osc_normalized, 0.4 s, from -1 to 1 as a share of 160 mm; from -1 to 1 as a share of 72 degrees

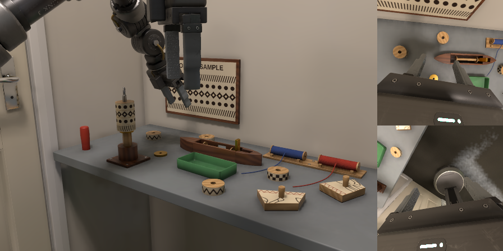R 453 62 299, 0 0 -100, 0 -100 0, 110. L 569 617 153, 44 22 -87, 45 -89 1, 66. Base. Camera 330 -474 366, 23 94 -25, 97 -24 -2

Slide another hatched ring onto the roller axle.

[0.000, 0.000, 0.000, 0.000, 0.000, 0.000, -1.00, 0.338, 0.129, -0.305, 0.000, 0.000, 0.000, -0.21, 0.000, 0.000, 0.000]
